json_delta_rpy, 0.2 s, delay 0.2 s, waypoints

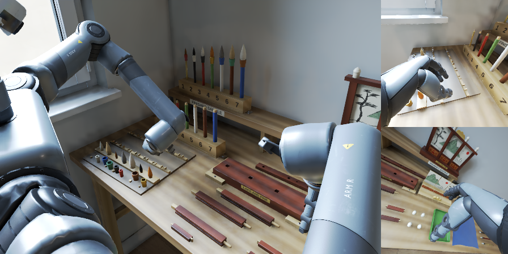R 538 -279 262, 0 0 -100, 100 0 0, 96, tips 17 -13 122, 29 106 123, 6 107 125, -18 107 121. L 475 324 97, 54 22 -81, 41 -91 3, 29, tips 17 -24 124, 26 -69 124, 6 -69 124, -13 -40 67. Base. Camera 113 -542 711, 41 77 -49, 87 -49 -5

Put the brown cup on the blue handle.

{"right": {"position": {"x": 0.3, "y": -0.2, "z": -0.3}, "rotation": {"roll": 0.0, "pitch": -0.1, "yaw": 0.0}, "thumb": {"thumb_x": 0.0, "thumb_y": 0.1, "thumb_z": 0.0}}, "left": {"position": {"x": -66.3, "y": 3.6, "z": -3.8}, "rotation": {"roll": -7.2, "pitch": 15.8, "yaw": -0.6}, "thumb": {"thumb_x": -1.0, "thumb_y": -1.0, "thumb_z": 0.0}, "index": {"index_x": 0.5, "index_y": -0.6, "index_z": 0.0}, "middle": {"middle_x": 0.0, "middle_y": -0.1, "middle_z": 0.0}, "ring": {"ring_x": -0.2, "ring_y": 0.0, "ring_z": 0.1}}}
